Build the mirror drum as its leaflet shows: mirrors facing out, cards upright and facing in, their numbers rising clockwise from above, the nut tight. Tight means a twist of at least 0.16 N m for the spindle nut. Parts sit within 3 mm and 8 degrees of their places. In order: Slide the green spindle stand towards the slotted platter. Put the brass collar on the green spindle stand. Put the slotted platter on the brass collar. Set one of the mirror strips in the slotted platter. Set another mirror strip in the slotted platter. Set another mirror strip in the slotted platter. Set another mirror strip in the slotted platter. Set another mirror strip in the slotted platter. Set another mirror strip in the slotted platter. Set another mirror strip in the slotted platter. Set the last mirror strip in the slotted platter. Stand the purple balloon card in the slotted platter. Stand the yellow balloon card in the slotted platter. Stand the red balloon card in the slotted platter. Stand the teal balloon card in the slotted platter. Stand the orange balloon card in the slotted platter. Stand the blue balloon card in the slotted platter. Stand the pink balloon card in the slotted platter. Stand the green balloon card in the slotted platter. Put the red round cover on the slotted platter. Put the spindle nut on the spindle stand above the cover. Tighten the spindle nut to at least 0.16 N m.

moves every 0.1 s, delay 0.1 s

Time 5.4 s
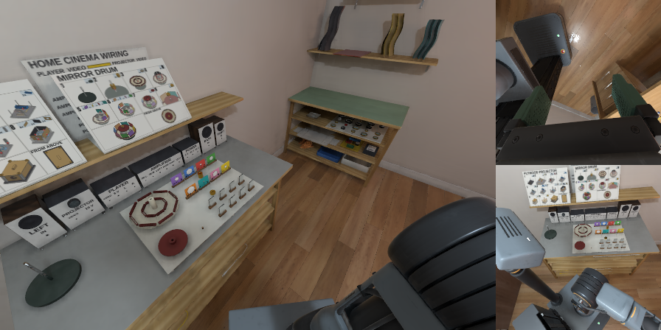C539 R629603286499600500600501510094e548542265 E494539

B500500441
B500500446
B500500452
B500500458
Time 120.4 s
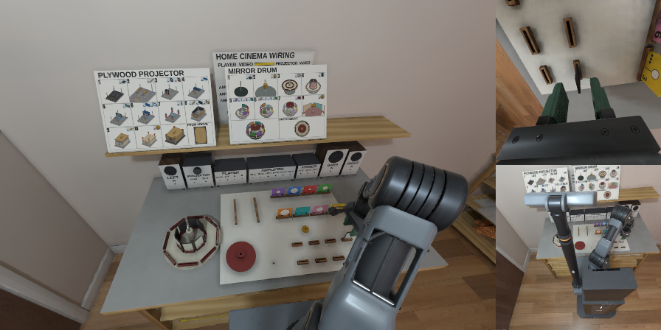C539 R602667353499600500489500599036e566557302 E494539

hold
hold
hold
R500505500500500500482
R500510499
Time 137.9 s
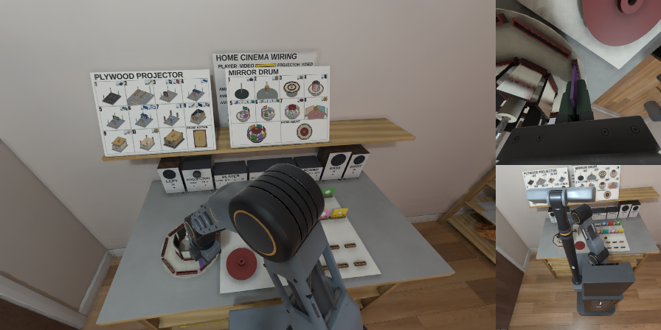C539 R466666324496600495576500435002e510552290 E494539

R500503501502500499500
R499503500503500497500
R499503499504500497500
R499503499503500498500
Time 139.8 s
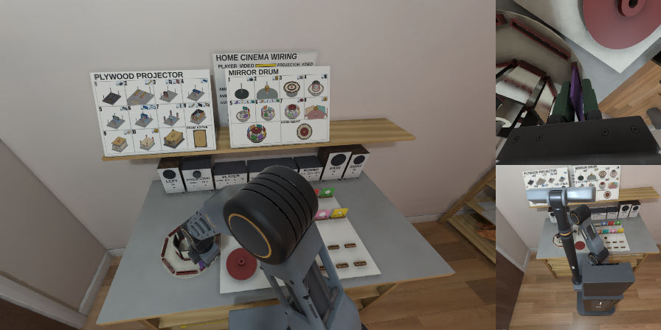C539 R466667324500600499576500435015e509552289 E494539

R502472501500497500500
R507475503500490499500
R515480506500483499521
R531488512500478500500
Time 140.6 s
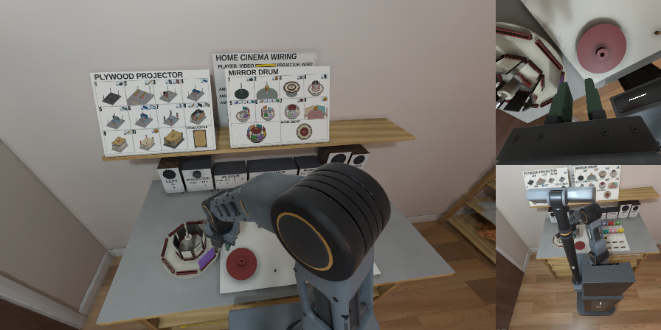C539 R484653332500600500596500473027e524545282 E494539

R559505524500473499500
R558505524500473499500
R559506524500472499500
R559506524501473499500
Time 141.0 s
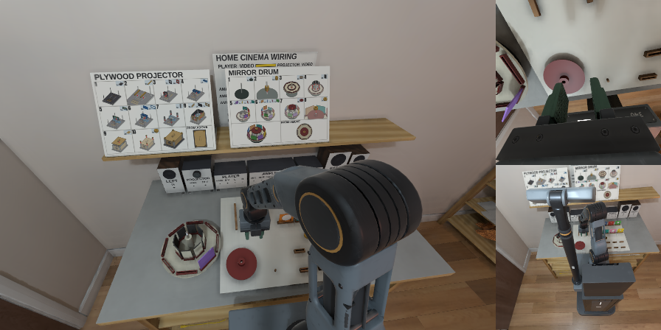C539 R512655343500600499598501519036e532545287 E494539

R559505524501473499500
R558505523500473499500
R559506524500472499500
R559506524500472499500
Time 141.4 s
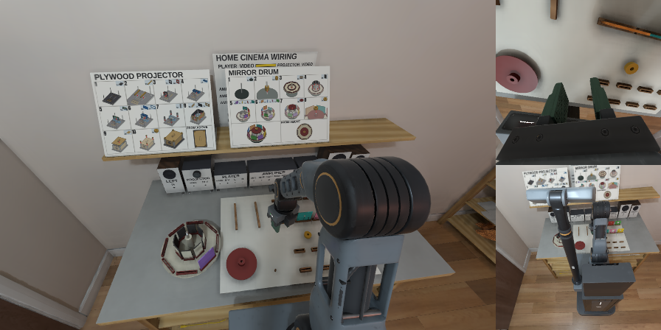C539 R537657353499600500582501557036e540548294 E494539

R558505524500473499500
R558505524500473499500
R559505524501473499500
R560505524501472499500
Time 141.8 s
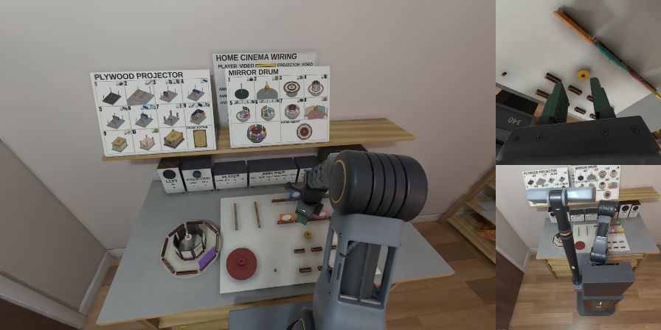C539 R559659362499600499557501582036e547551301 E494539

R559505524500473499500
R557506524500473499500
R556506523500474499500
R549507519500477499500
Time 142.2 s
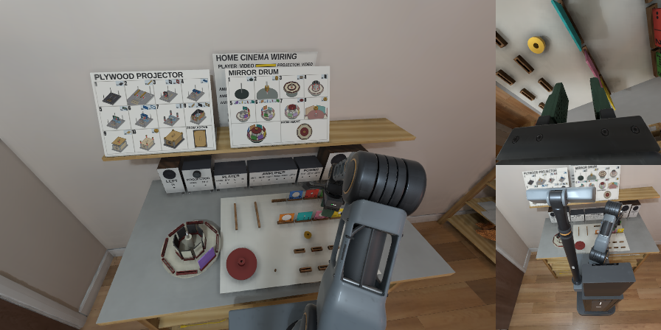C539 R584661372499600500520500598036e558559309 E494539

R540508516500482499500
R527511512500488499500
R515512507501493499500
R506509503501497500500
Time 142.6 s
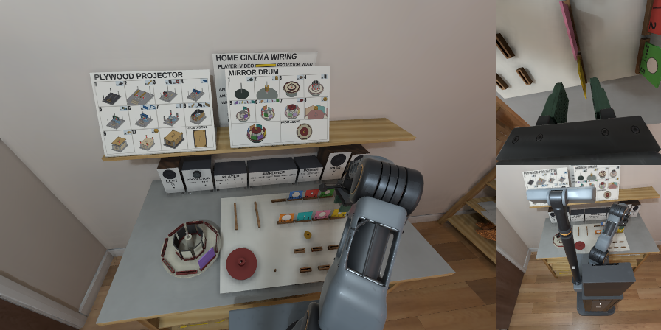C539 R601664378500600499492501600036e567568315 E494539

hold
hold
hold
R500500500
R500501500500500500482
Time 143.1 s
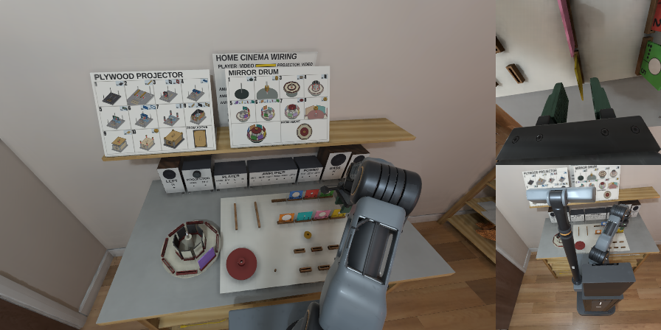C539 R602667379500600500490500599036e568570317 E494539

R500507500
R501515501
R501522501
R501525501
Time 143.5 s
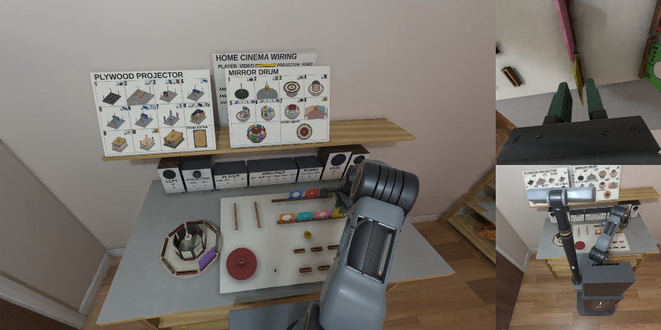C539 R603672379500600500490500599018e569573318 E494539

R501523500
R501518500
R501510500
hold
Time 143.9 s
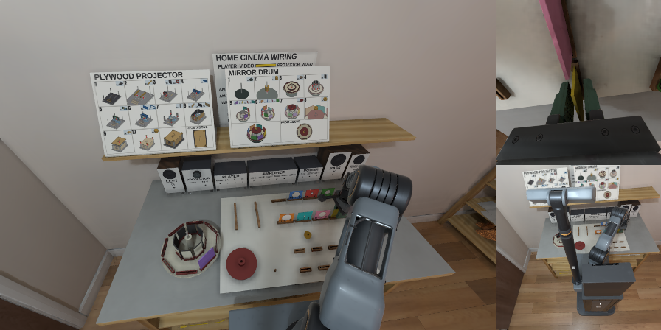C539 R603680379500600500490500599018e571577321 E494539

R500500501
R499500500500499500482
R499500500
hold
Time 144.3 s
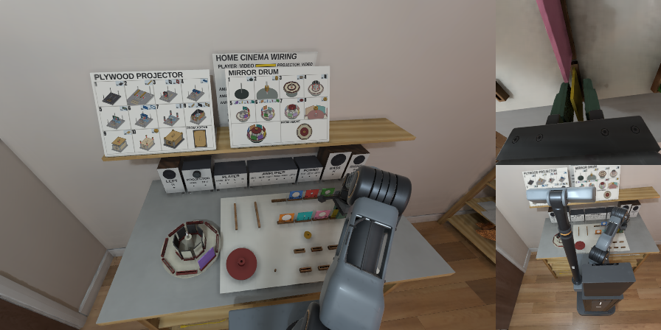C539 R603680379500600500489500599018e571577321 E494539

hold
hold
hold
hold
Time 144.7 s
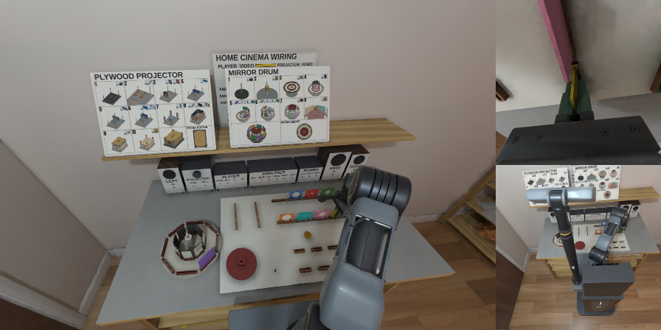C539 R603680379500600500489500599003e571577321 E494539

hold
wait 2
R500493500
R500485500500501500500
R500476500500502500500
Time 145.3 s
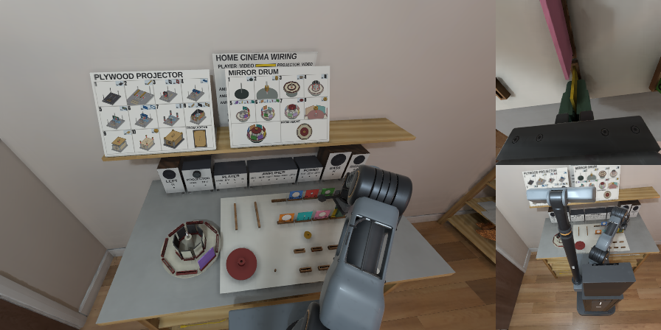C539 R603677379500600500489500599002e570576320 E494539

R497470499499503500500
R489461497499507500500
R478455493499512500500
R464460489499517500500
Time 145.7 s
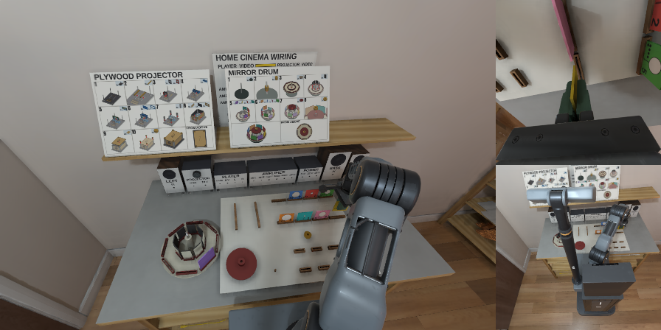C539 R600664378500600500497500600002e567570316 E494539

R452470486499520500500
R445482485499520500500
R442491484499520500500
R441498483499520500500
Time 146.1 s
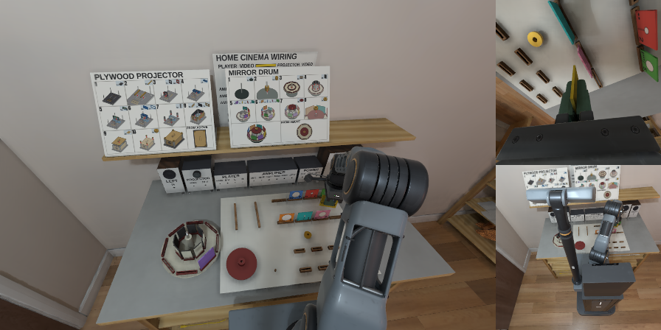C539 R576652372501600498529501596002e553555305 E494539

R440501482499520500500
R439503482499520500500
R439504483499520500500
R440504483499520501500
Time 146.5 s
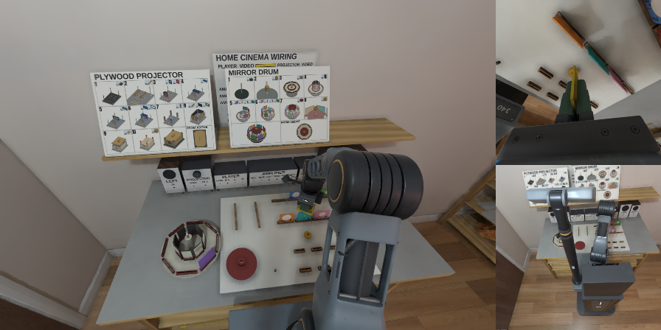C539 R553653365501600497553502585002e545551301 E494539

R440503483499520501500
R440503483499520500500
R439503483499520500500
R440503483499519500500
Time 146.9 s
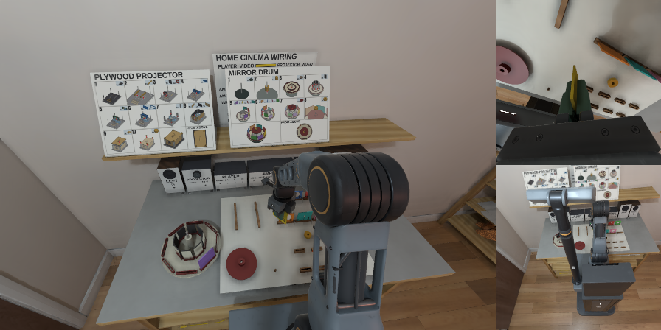C539 R525654357501600496578502563002e534549295 E494539

R440503483499520500500
R439503482499520500500
R439503483499520500500
R440503483499520500500
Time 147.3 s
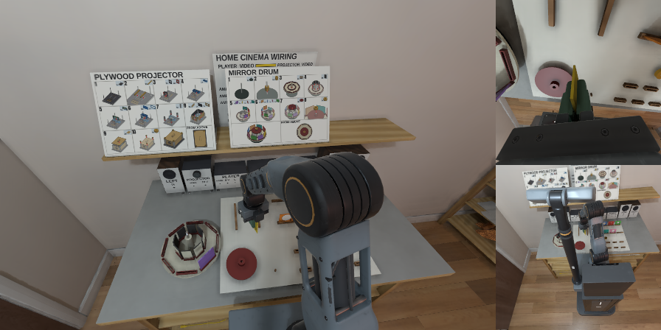C539 R503655351501600495591501541002e528549294 E494539

R441503483499519500500
R447505485499517500500
R456507487499515500500
R469510492499510500500
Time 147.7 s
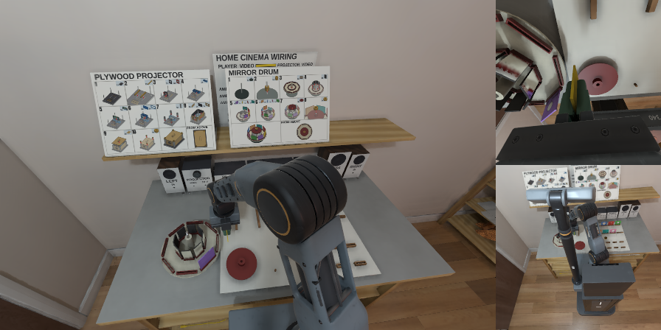C539 R479656344501600493599500516002e518551294 E494539

R482511495500506500500
R493508498
R498503499
hold
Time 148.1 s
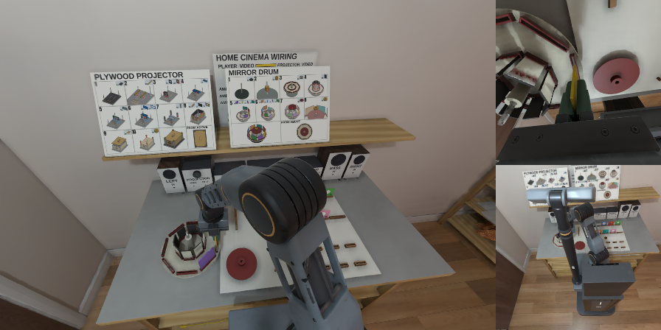C539 R472660342501600493600500508002e512554296 E494539

hold
R499508500
R498515500
R498514500
R499508500500501500500
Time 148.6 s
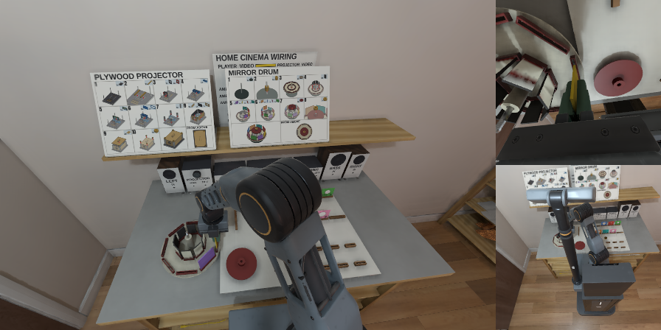C539 R472664342501600493600500508002e511555298 E494539

R500505500
R500504501
R500503501
R500502501501500500500
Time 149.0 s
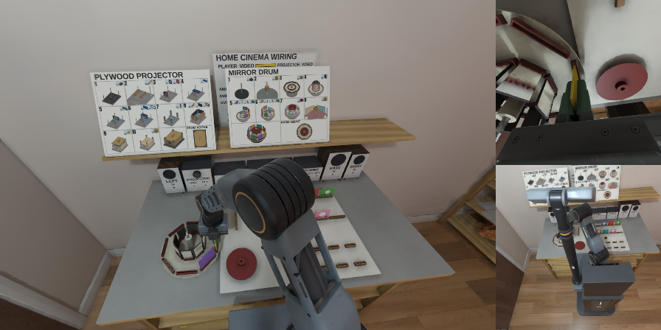C539 R472666342501600493600500507002e510556299 E494539

R500503501503500500500
R500504500504500500500
R500503499504500501500
R500503499504500501500
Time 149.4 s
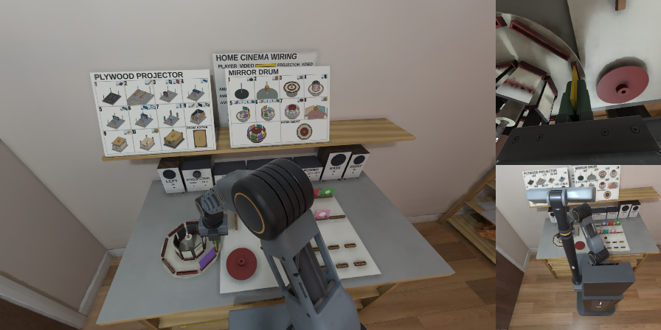C539 R472667342500600497600500507002e510556298 E494539

R500502499
R500502499
hold
hold
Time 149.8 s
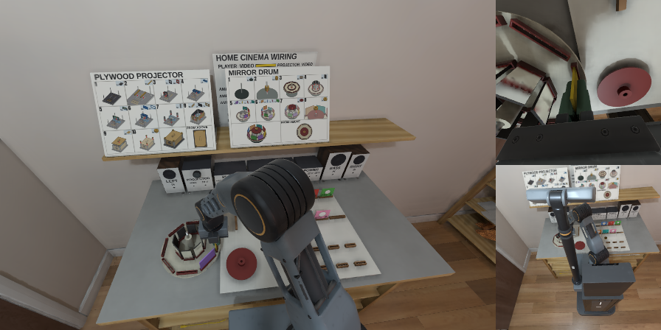C539 R472668342500600500600500508002e509556298 E494539

hold
hold
hold
hold
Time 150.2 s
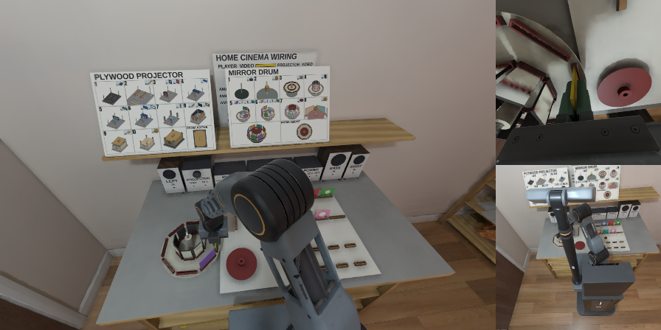C539 R472668342500600500600500508002e509556298 E494539

R500500500500500500515
R500500500500500500513
hold
hold
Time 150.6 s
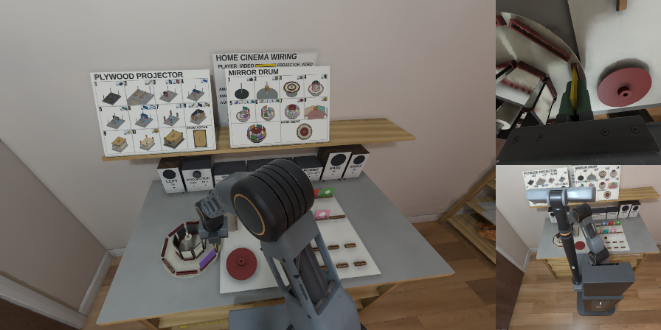C539 R472668342500600500600500508002e509556298 E494539

hold
hold
R501498500
R501491500
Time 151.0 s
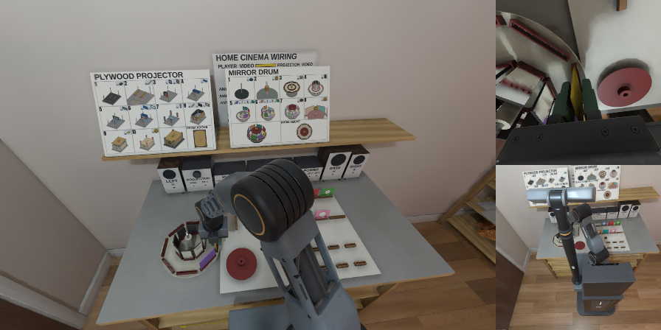C539 R472668342500600500600500508015e509556298 E494539

R500482500
R500474500500499500500
R502470501500496500524
R511473507501491499500
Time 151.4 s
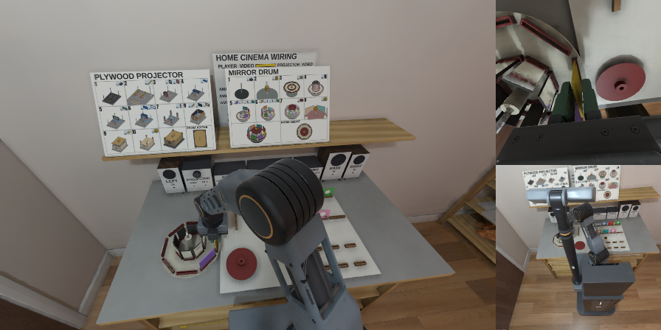C539 R472661342500600500600500508015e512553295 E494539

R521481514501485499500
R535492522501481500500
R546499528501479500500
R552503532501478499500
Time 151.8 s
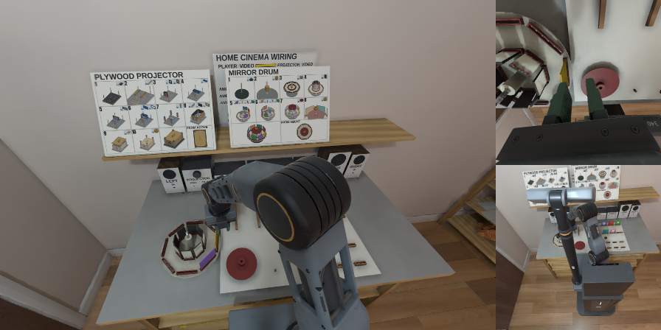C539 R481653348500600501596500528029e519550292 E494539

R553505534502478499500
R554507534502478499500
R555507533502478498500
R555507534502478498500
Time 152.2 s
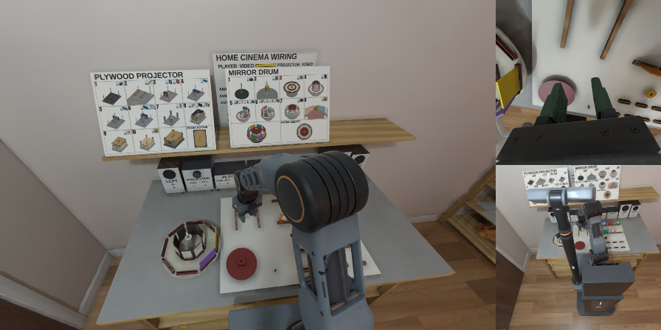C539 R506655363499600503579499561039e528551300 E494539

R554506534502479499500
R554506534502479499500
R554506534502478498500
R554507534502478498500
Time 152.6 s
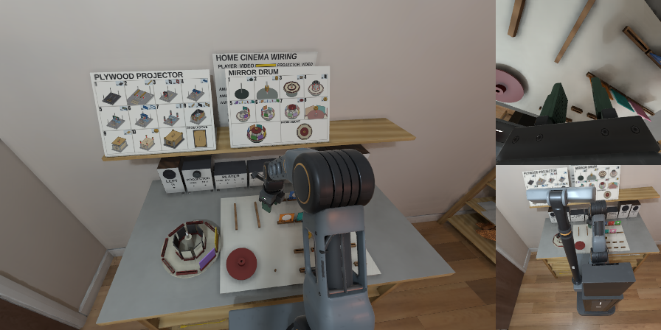C539 R529658377499600505556496583039e536556309 E494539

R554507534502479498500
R555507534502479498500
R554506534502478497500
R554506534502478497500
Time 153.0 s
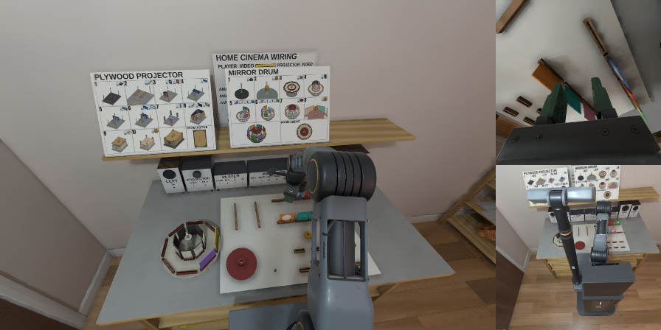C539 R549660390498600507531494595039e544562316 E494539

R552507533502479498500
R547508530502482498500
R539510525502485498500
R526512517502489499500
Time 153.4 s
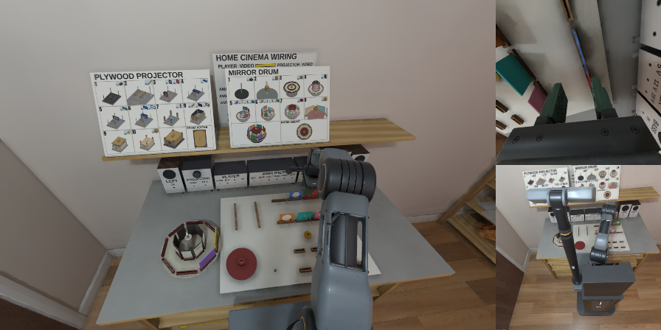C539 R571663403499600509501491600039e554574325 E494539

R515513510501494499500
R506508505
hold
hold
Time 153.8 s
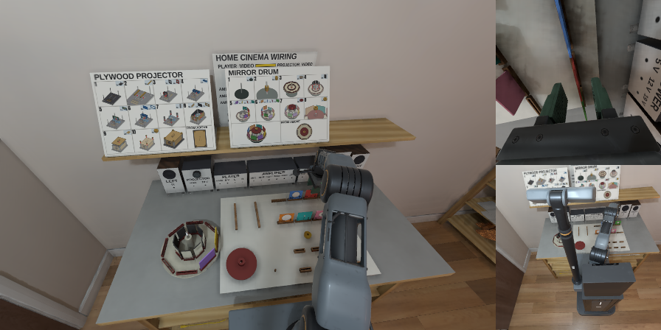C539 R579667408499600510490490599039e558582329 E494539

R500500500
R500501500500499500491
R500507500499499500500
R500515500498500500481
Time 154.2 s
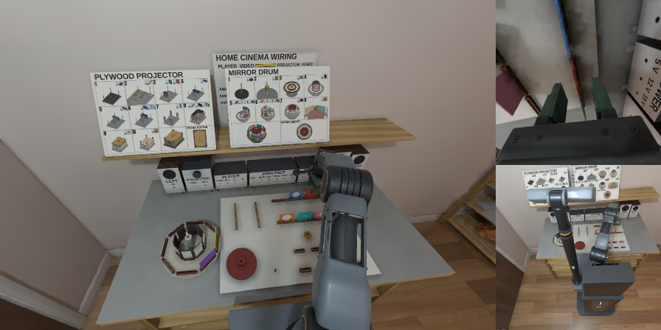C539 R579668409499600510489490599039e558583330 E494539

R500522500496500500500
R501525499495500499500
R501522499494500499500
R501517500495500499500
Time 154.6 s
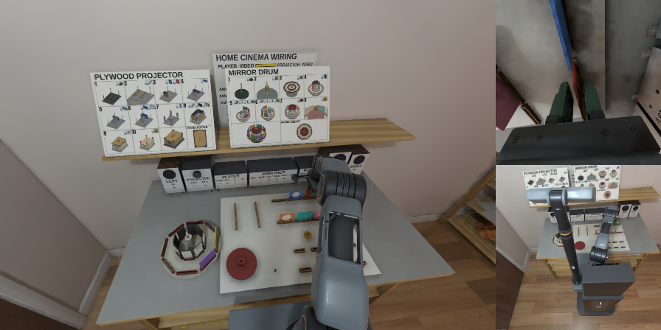C539 R579678408500600502489498599020e559591333 E494539

R500509500
R500503500499500500500
hold
R500500500500500500480
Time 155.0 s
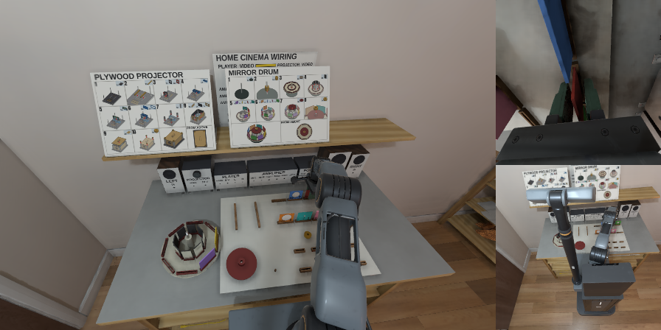C539 R579680408500600500489500599020e559593335 E494539

hold
hold
hold
hold
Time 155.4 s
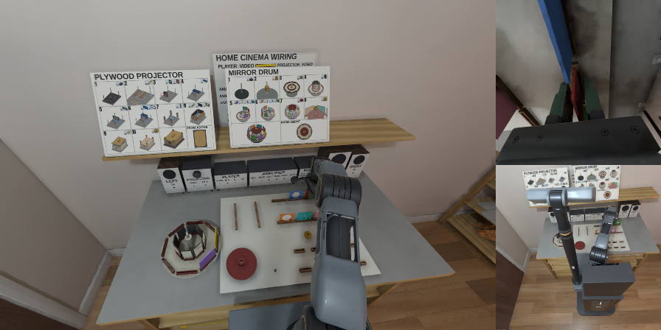C539 R579680408500600500489500599016e559593334 E494539

hold
hold
hold
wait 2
R500493500
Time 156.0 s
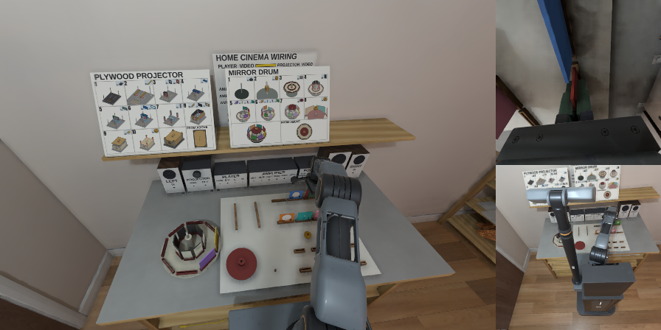C539 R579680408500600500489500599002e559593334 E494539

R501484499
R501475494
R501470490
R501469490500502500500
